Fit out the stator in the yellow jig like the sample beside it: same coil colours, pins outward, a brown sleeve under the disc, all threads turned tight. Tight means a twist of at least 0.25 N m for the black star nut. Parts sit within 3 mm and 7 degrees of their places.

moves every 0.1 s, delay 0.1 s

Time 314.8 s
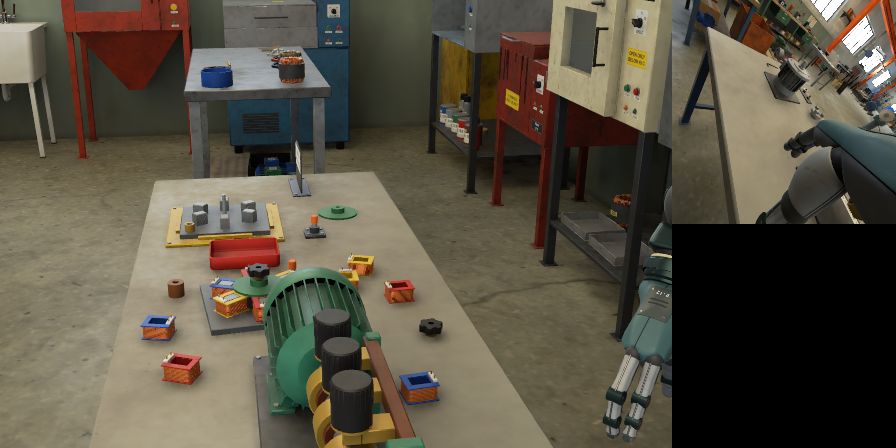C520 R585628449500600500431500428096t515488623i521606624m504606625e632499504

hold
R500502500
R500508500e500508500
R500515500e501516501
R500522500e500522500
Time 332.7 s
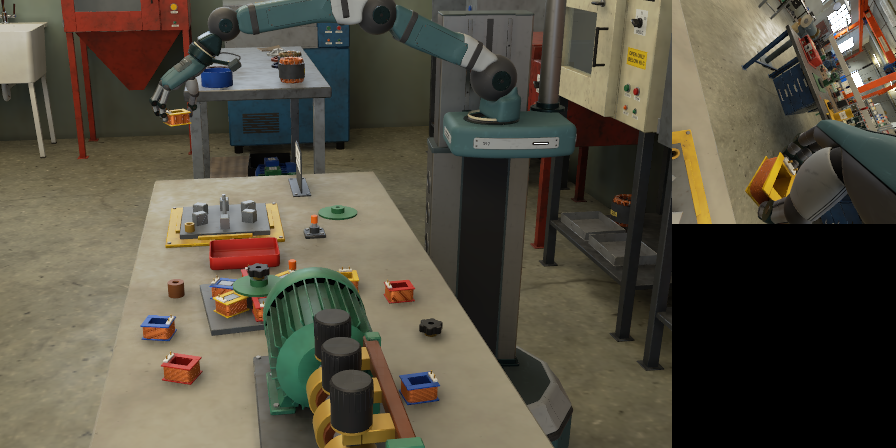C520 R403602733485596525414500448047t514514624i521576625m504576625e521548754

R501499496
hold
Rt502518497
hold
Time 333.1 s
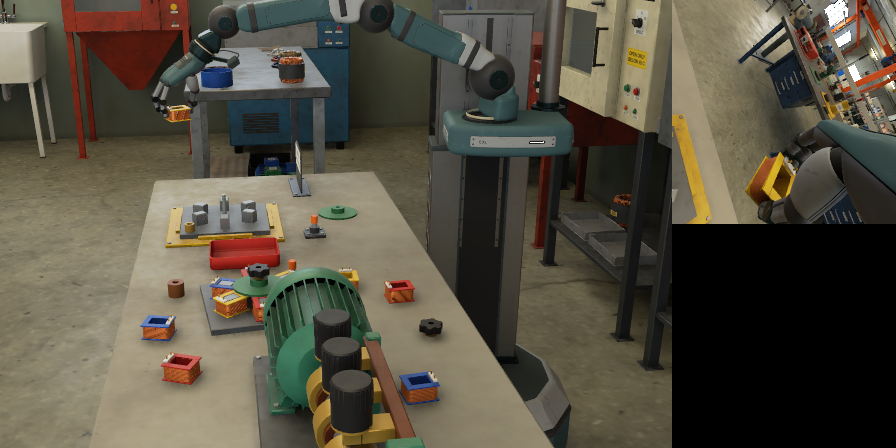C520 R403602735485596525414500449047t514514624i521576626m504576625e521547754

hold
hold
R506513491500498500500 B500500500
R512528481500497500500
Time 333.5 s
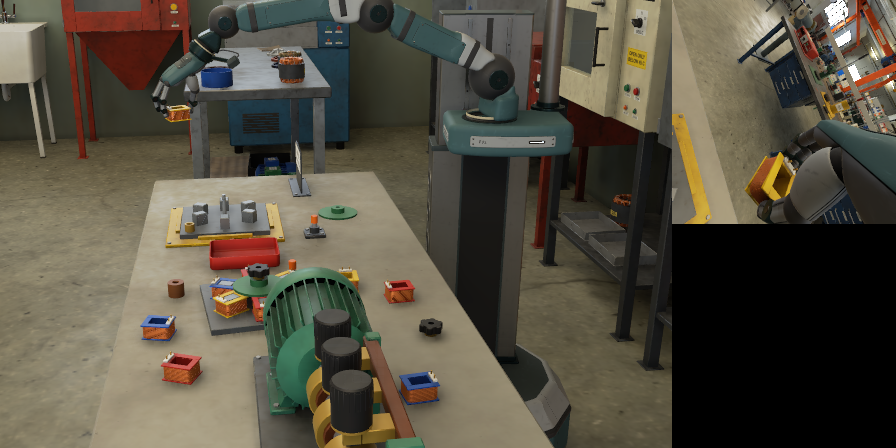C520 R403602736485596525414500449047t514514624i521576626m504576625e521547754

R515542475500496501500t502517497
R516551474500495501500
R517558474501495500500
R517559475500495500500
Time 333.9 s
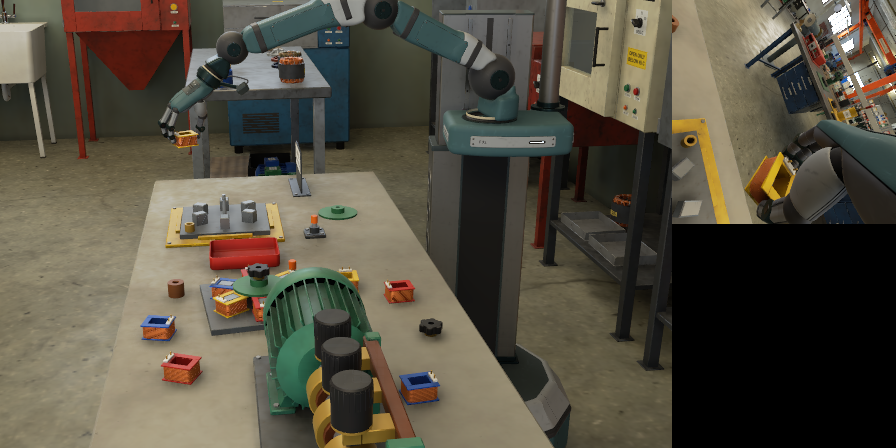C520 R409622725483595524417500444047t515514624i521576626m504576625e523546749

R516555477500496500500
R514550481500496500500
R509541487
R505531494
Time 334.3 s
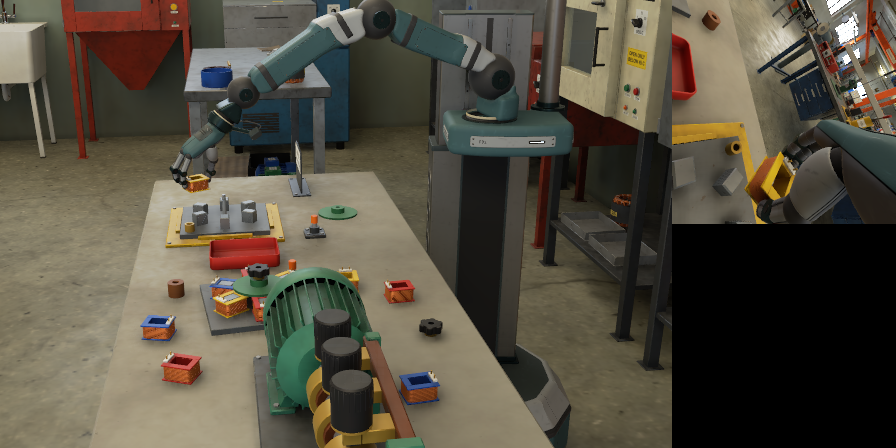C520 R415645716481595524421500439047t516514624i521576626m504576625e520553745

R502516498
R501505499
hold
Rt500517498
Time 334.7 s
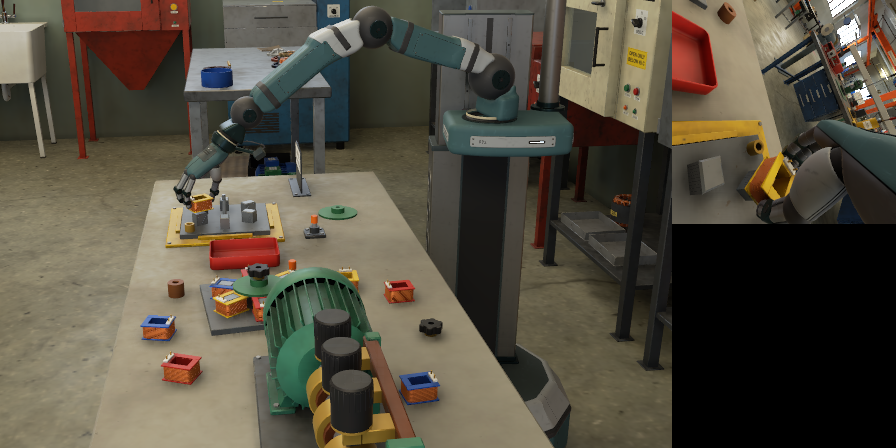C520 R416652716481595524421500439047t516514624i521576626m504576625e519555745

hold
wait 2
R500498500
hold
hold
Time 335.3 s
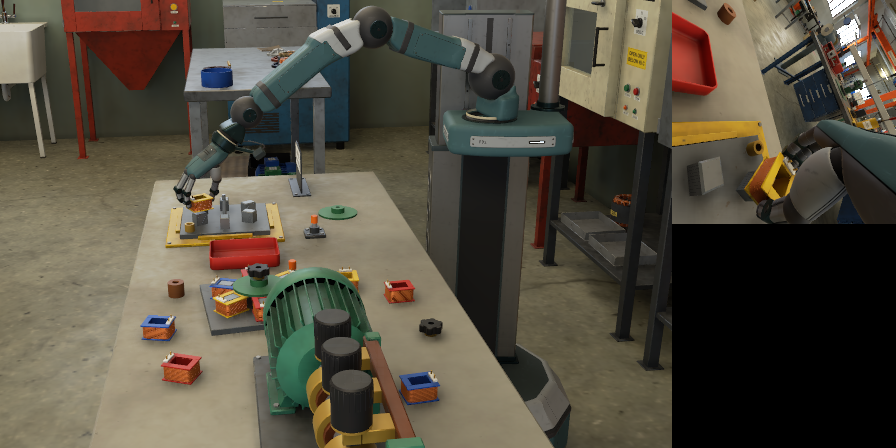C520 R416651715481595524421500439047t515514624i521576626m504576625e519555745

hold
R500505500501499501500
R500511500
R500515500501499500500
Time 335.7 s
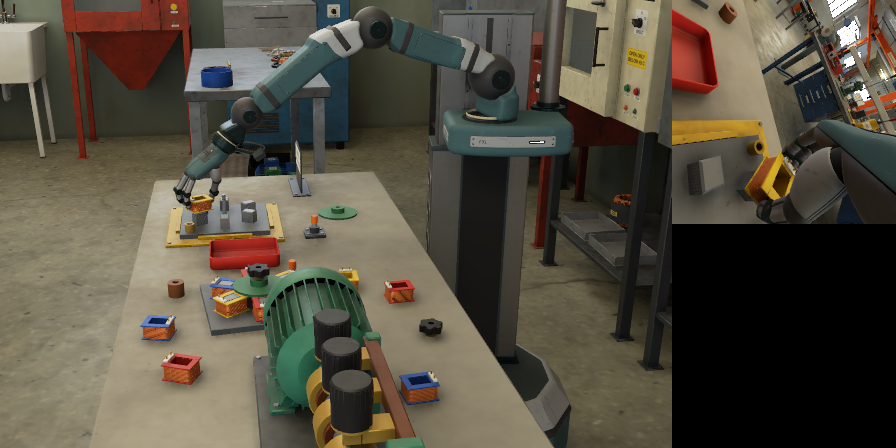C520 R416654716480595524422500438047t515514624i521576626m504576625e519557744

R500516501
R500515501
R501513500
R501508500
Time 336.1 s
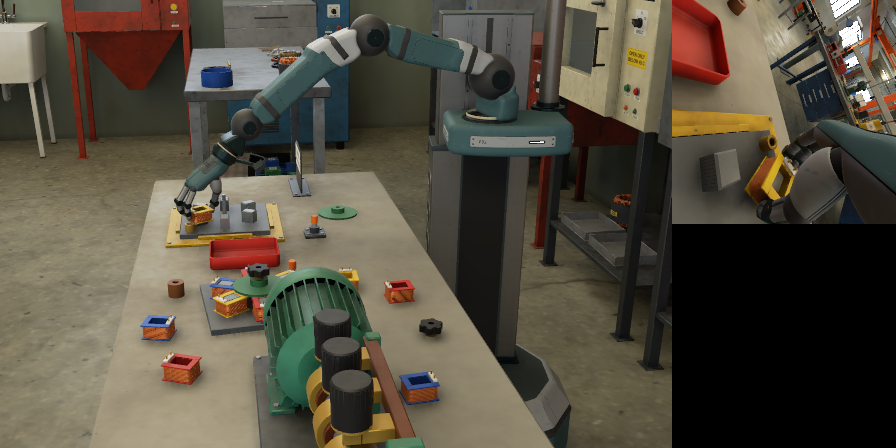C520 R416660716481595525422500438047t515514624i521576626m504576625e517561744

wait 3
Rt500509499i500495499m500497499
Rt500499500i500499500m500499500
Rt500498500i500502500m500502500
Rt500496500i500504500m500504500
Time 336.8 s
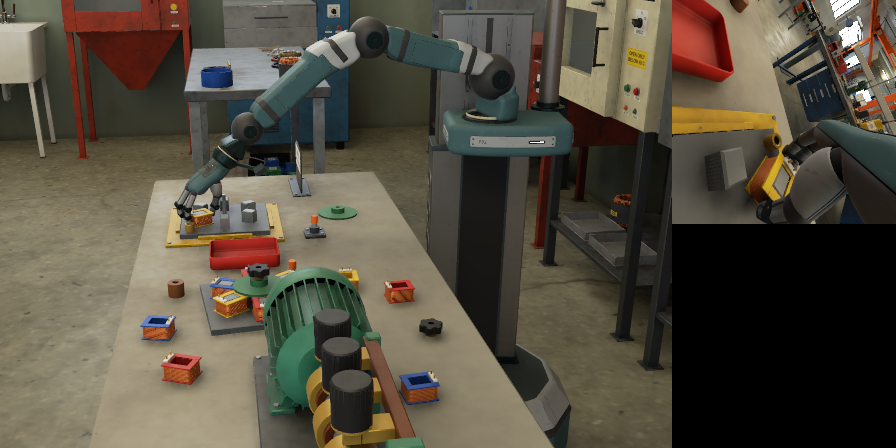C520 R416661716481595525422500438050t515513625i521578626m504578625e517561744

Rt500494500i500508500m500507500
Rt500496500m500506500
Ri500504500
hold
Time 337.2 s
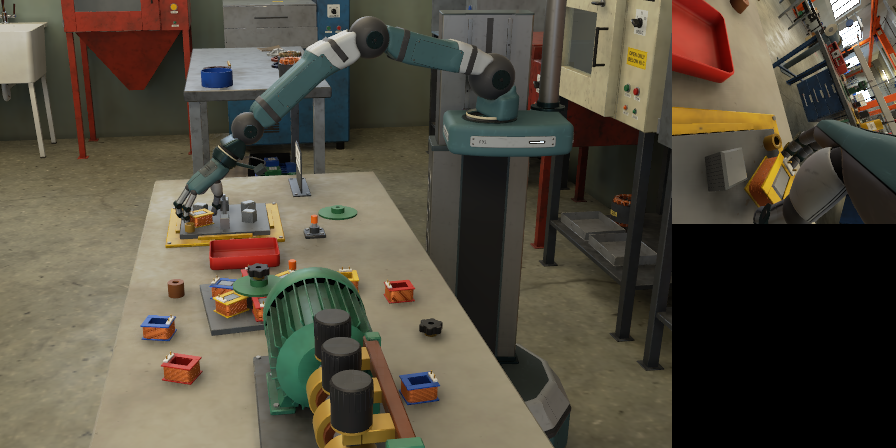C520 R416661716481595525422500438062t515508625i521585626m504585625e517561744

Rt500501500
hold
R500493500
R500481500
R505471499499500500500
R514467497498501499500
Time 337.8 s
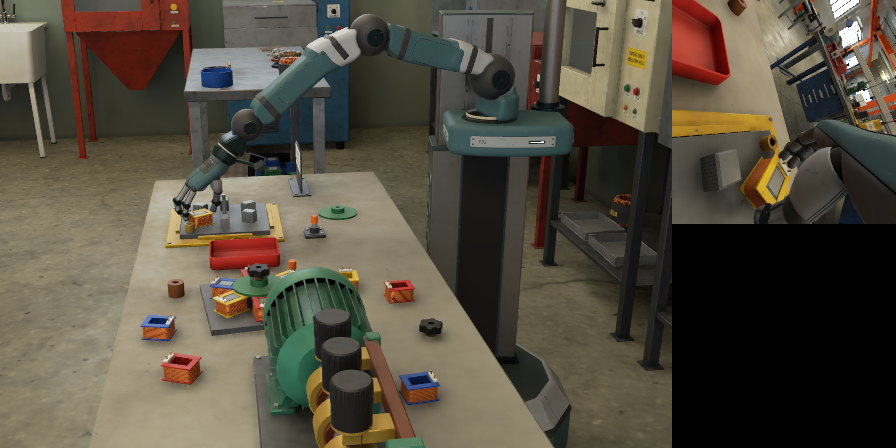C520 R416656716480595524422500438061t515509625i521585626m504585625e519556744

R528472493497502498500i500499500
R545482490495504497500
R556490489493505496500
R560493490493506495500
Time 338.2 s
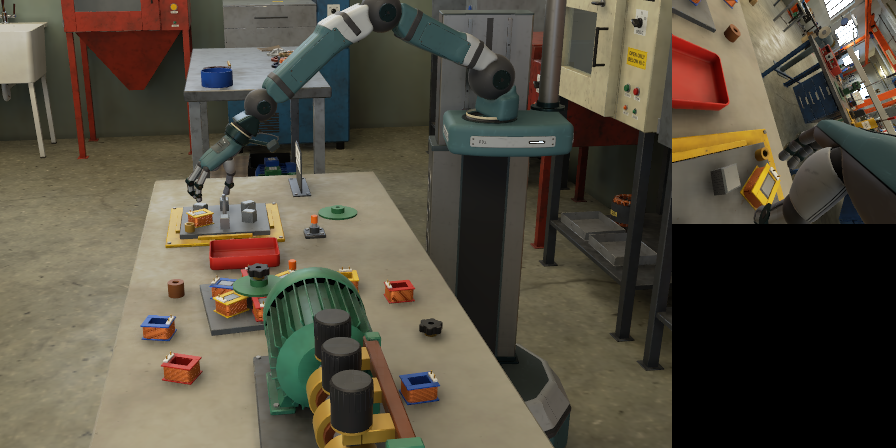C520 R431646712484597519419498441061t515509625i521585626m504585625e529539744

R561496492493506495500
R562498493493505495500
R562501494493505495500
R562503496493506494500
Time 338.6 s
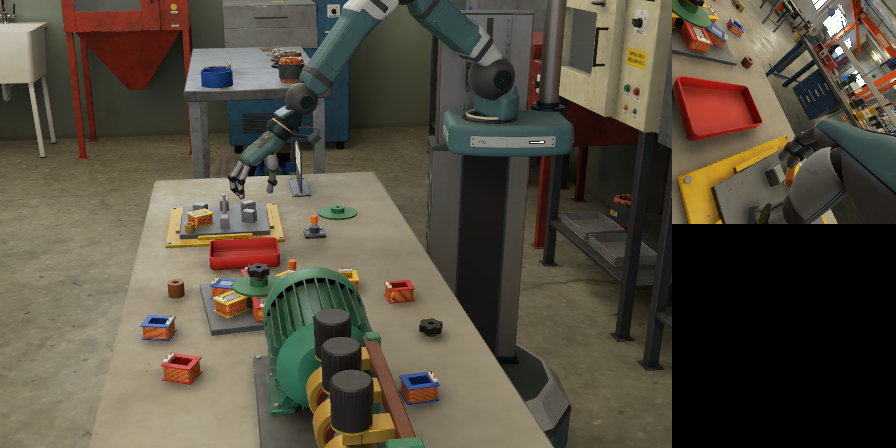C520 R457644709491599510415497448061t515509625i521585626m504585625e541526744

R559507498494506494500
R553511500495505495500
R540517500496504496500
R523522500498502497500
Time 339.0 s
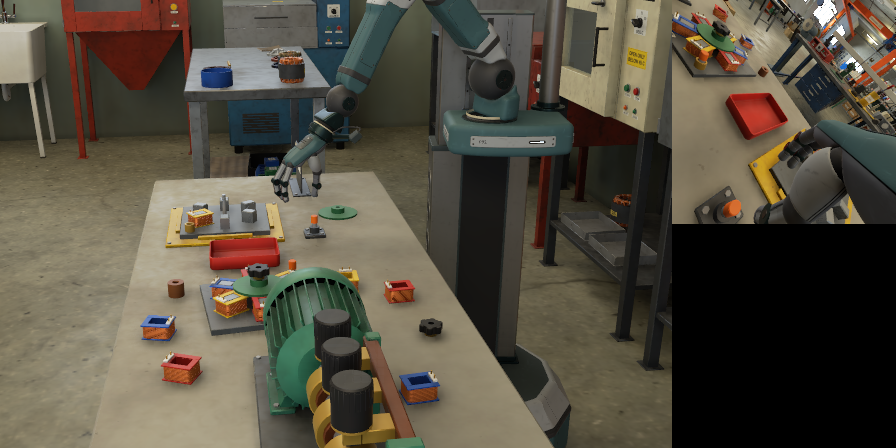C520 R481648709498600501411499455061t515509625i521584626m504585625e548521744

R509520499
R502510499
hold
hold
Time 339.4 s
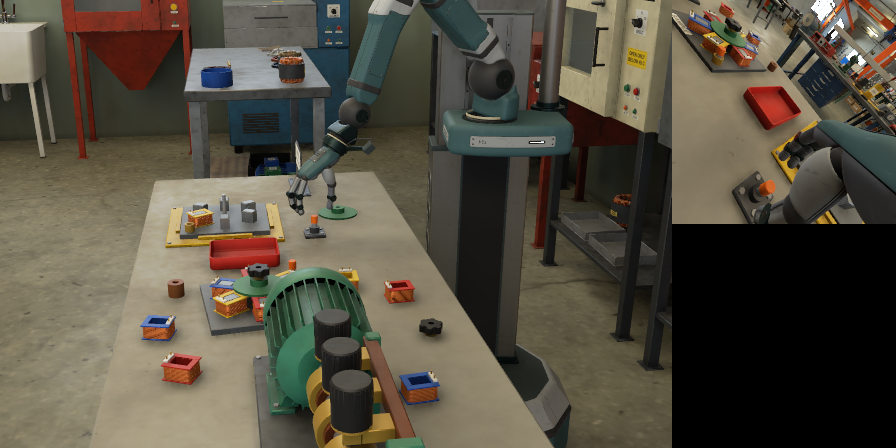C520 R485654708500600500410500456061t515509625i521584626m504585625e545523742

hold
R500500500
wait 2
R500501500
hold
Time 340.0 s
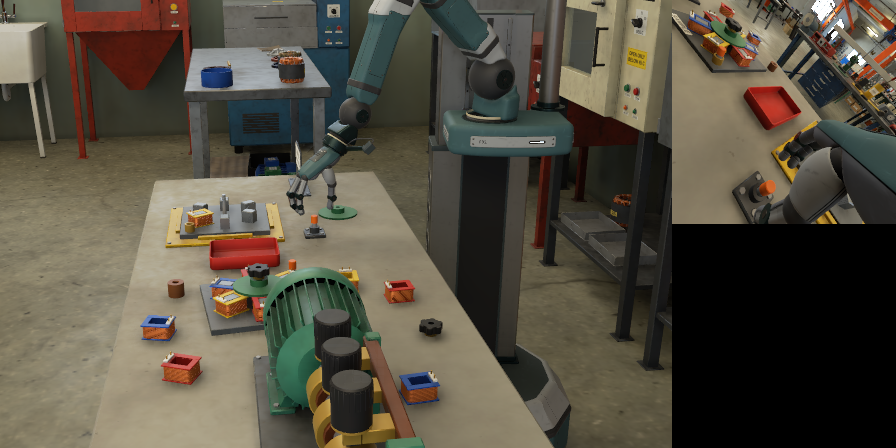C520 R485654708500600500410500456061t515509625i521584626m504585625e545523742

R500500500
hold
R500501500t500505500i500495500m500494500
R500506501t500511500i500489500m500488500
R501512501t500511500i500489500m500488500
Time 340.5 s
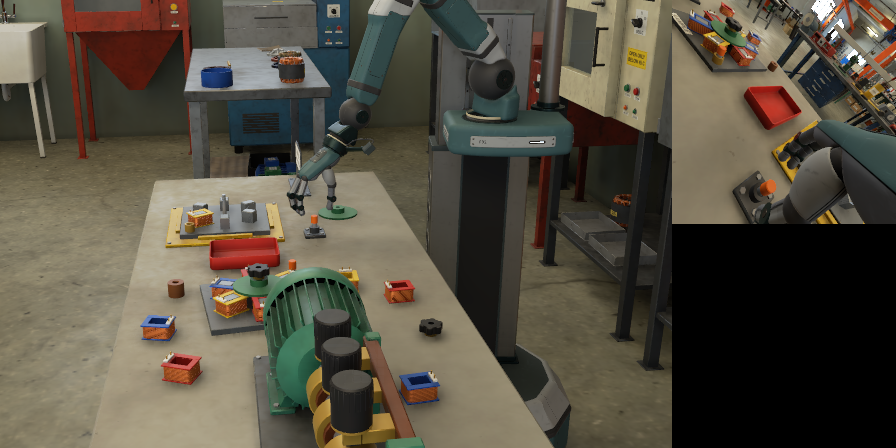C520 R485655708500600500410500456051t515514625i521579626m504579625e545524742

R501515501t500501500i500499500m501500500
R501514501500501500500t500506499i500496499m500499500
R501508501t500503500m500497500
Rt500504500i500496500
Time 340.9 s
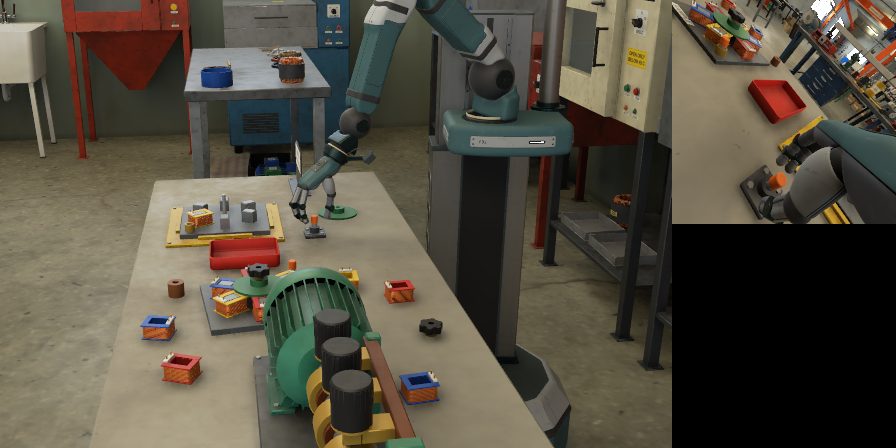C520 R485660709500600500410500456037t515521624i521572625m504574625e541527740

R500500500t500502500i500498500m500499500
R500500500500500500500t500499500i500501500m501500500
Rt500504500i500495500m500495500
Ri500496500m500495500
Rt500505500i500496500m500495500
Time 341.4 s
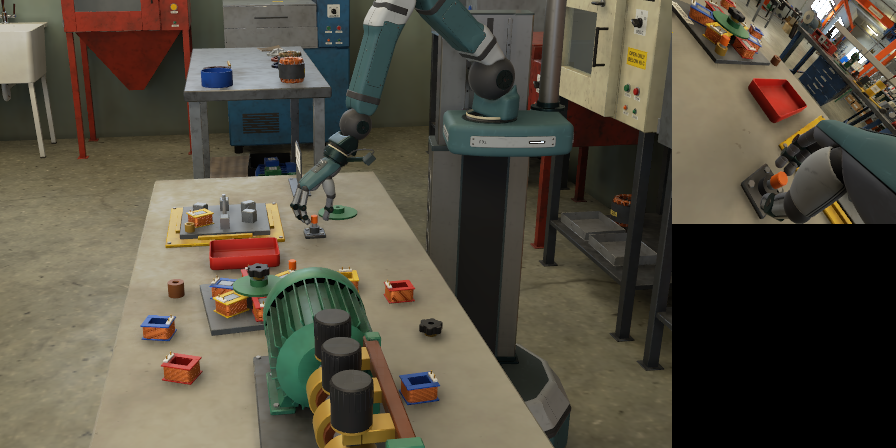C520 R485660709500600500410500456031t515523624i521569625m504569625e541527740

Rt500505500i500495500m500495500
Rt500504500m500495500
Rt500504500i500495500m500495500
Rt500504500i500495500m500495500
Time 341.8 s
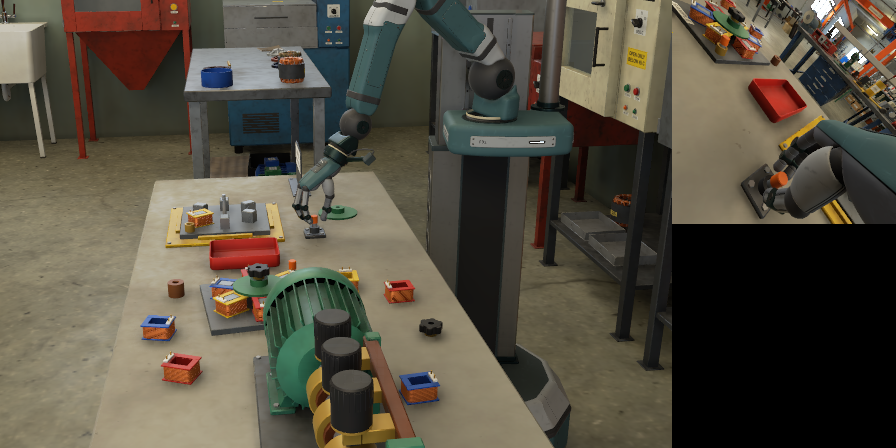C520 R485660709500600500410500456019t515529624i521563625m504563625e541527740

Rt500504500i500495500m500495500
Rt500505500i500495500m500495500
Rt500505500i500496500
Rt500503499i500498499m500499499
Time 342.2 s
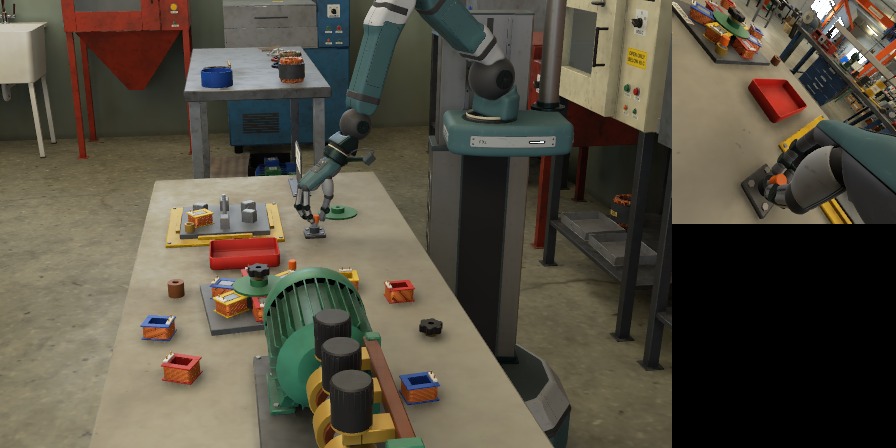C520 R485660709500600500410500456010t515533625i521558626m504558626e541527740

Rt500507497i499496498m500498498
Rt501511496i499493497m500497498
Rm500496498
R500498500t500506498i500495498m500497499
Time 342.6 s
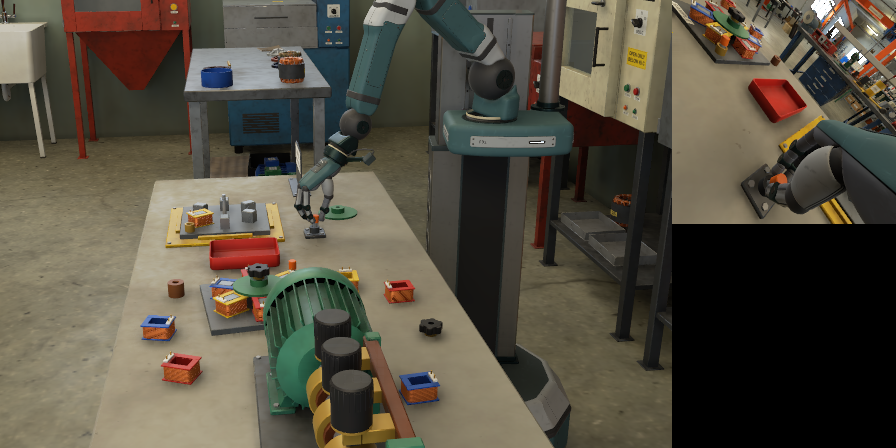C520 R485660709500600500410500456008t516535624i521558625m504558625e541527740

R498485500
R493471499
R476469496500501500500i500496499
R456474492500503500500
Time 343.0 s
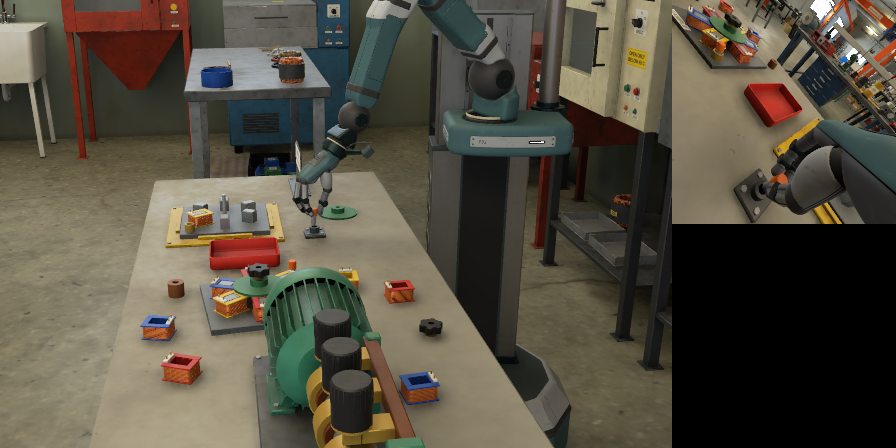C520 R483653708500600500410500456008t515534624i521557625m504558625e545523743

R440481490500504500500
R434487491500504500500
R431490493500504500500
R430492495500504501500t500508498i499495498
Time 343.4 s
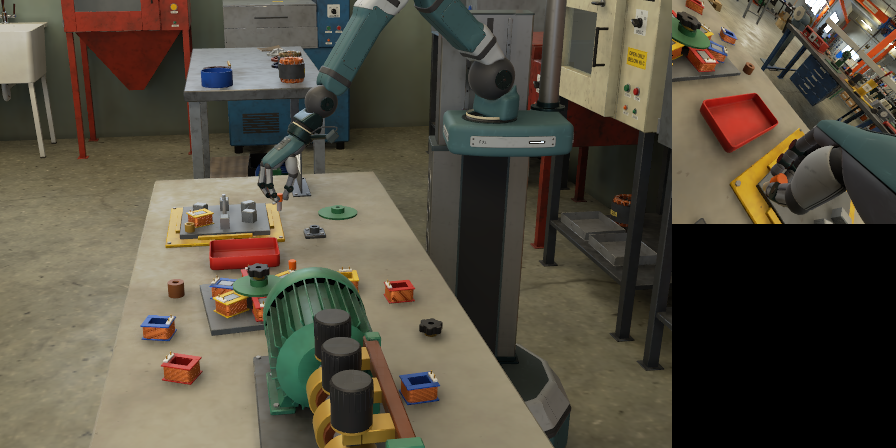C520 R458645704501600500408501461008t515534624i522557625m504558625e537530742

R430496497500504501500t500509497m501496498
R431499499500503501500t500510497i499494498
R434503500500503501500
R440507502500503501500
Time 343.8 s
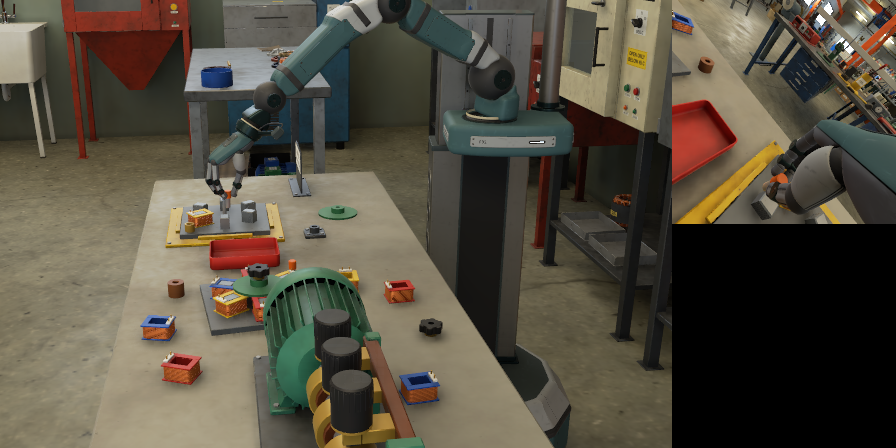C520 R428643703501600501406501466008t515535624i521557625m504558625e523549741

R459515502
R477521502499502502500
R491516501
Rt500507498i500495498
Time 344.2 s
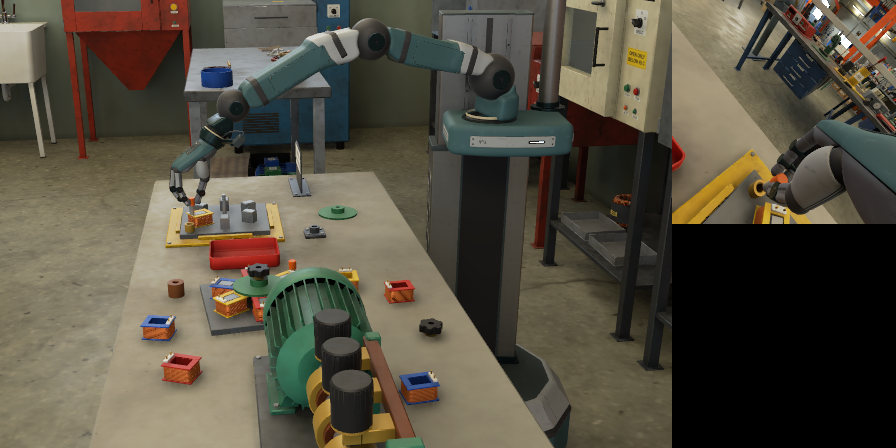C520 R413650703501600500405501470008t515535624i521557625m504558625e517565741

R500501500t500505499i500497499m500497499
hold
R500501500i499497499
R499505499501499499500
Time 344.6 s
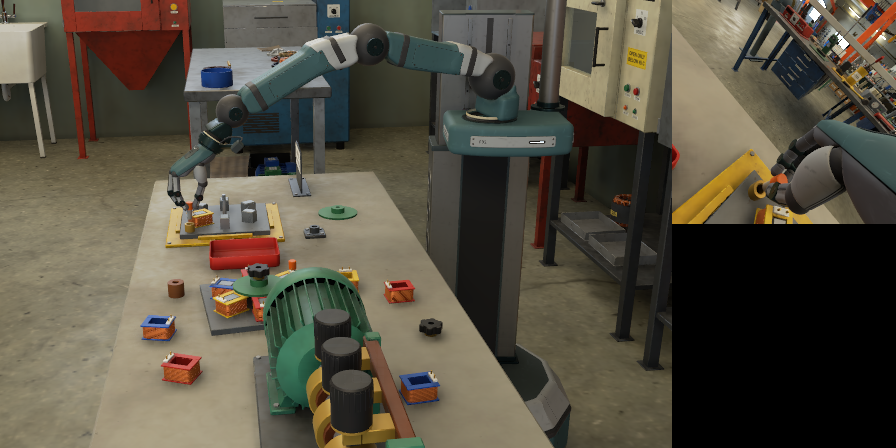C520 R412650703500600500405500470008t515534624i522557625m504558625e517565741

R499510498502498497500
R499511498
R500511499
R500510500
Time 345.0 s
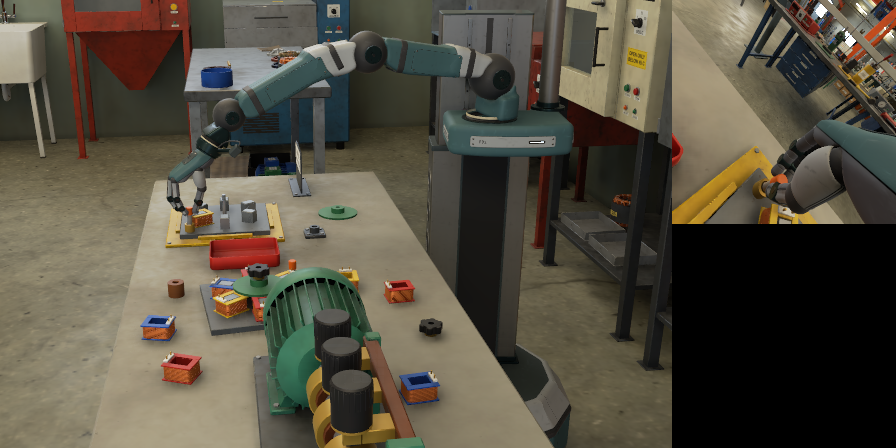C520 R412654703502600502405503468008t515534624i521557625m504558625e516570741

R500509500
R500506500
hold
hold
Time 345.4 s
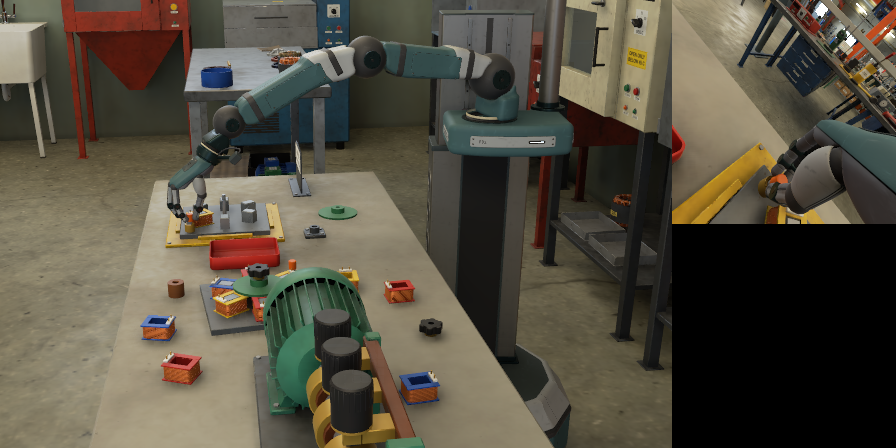C520 R412658703502600502405503468008t515534624i521557625m504558625e515572740

Rt500505499i500498499m500498499
Rt500502500i500499500m500499500
Rt500499500i500501500m500501500
Rt500497500i500503500m500503500
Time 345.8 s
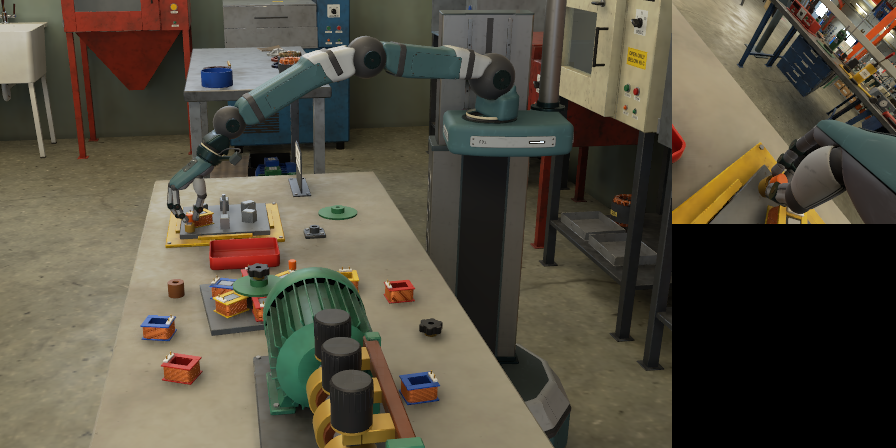C520 R412657703502600502405503468009t515534624i521558625m504558626e515572740

Rt500495500i500505500m500505500
Rt500483500i500518500m500519499
Rt500473500i500527500m500527500
Ri500524500
